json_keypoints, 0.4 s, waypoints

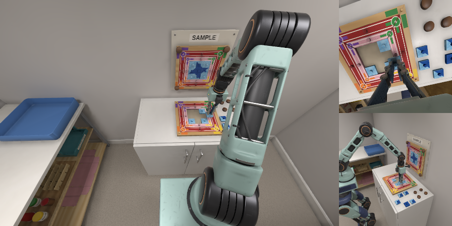R 514 -146 884, -1 1 -100, 0 -100 -1, 11. Base. Camera -3 133 1509, 63 -1 -77, -2 -100 0
{"arm": {"points": [515.9, -147.2, 1004.1, 514.1, -130.6, 884.2, 514.1, -162.1, 884.0]}, "base": [0.0, 0.0, 0.000]}

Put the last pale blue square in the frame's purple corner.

{"arm": {"points": [564.3, -56.7, 993.5, 563.2, -45.5, 873.6, 563.2, -65.5, 873.5]}}
